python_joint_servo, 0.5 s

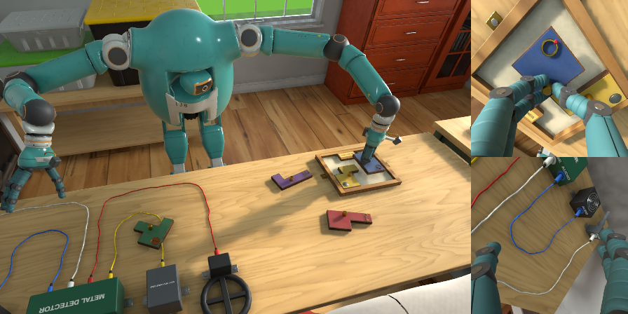R joints 28 81 1 115 54 -81 70, 519 -476 908, 51 -24 -82, 63 -54 55, 126, tips 0 -75 146, 12 74 147, -12 74 147. L joints 56 89 -50 69 -83 73 -49, 467 599 784, 1 1 -100, 73 -69 0, 2, tips 0 10 145, 12 -9 146, -12 -9 147. Torso joints 418. Base. Camera 1146 -74 1537, -72 18 -67, 23 97 1
right.servo_j([0.492, 1.410, 0.023, 2.000, 0.945, -1.420, 1.219])
right.gripper.move(0.126)
right.move_thumb(0.000, -0.075, 0.146)
right.move_index(0.012, 0.074, 0.147)
right.move_middle(-0.012, 0.074, 0.147)
left.servo_j([0.981, 1.551, -0.881, 1.207, -1.451, 1.266, -0.852])
left.gripper.move(0.002)
left.move_thumb(0.000, 0.010, 0.145)
left.move_index(0.012, -0.009, 0.146)
left.move_middle(-0.012, -0.009, 0.147)
torso.move(0.418)
base.move(0.000, 0.000, 0.000)

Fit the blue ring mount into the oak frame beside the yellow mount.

right.servo_j([0.491, 1.410, 0.024, 2.000, 0.944, -1.419, 1.219])
left.servo_j([0.978, 1.546, -0.888, 1.216, -1.467, 1.260, -0.851])
left.gripper.move(0.000)
left.move_thumb(0.000, 0.001, 0.142)
left.move_index(0.012, -0.003, 0.144)
left.move_middle(-0.012, -0.001, 0.144)
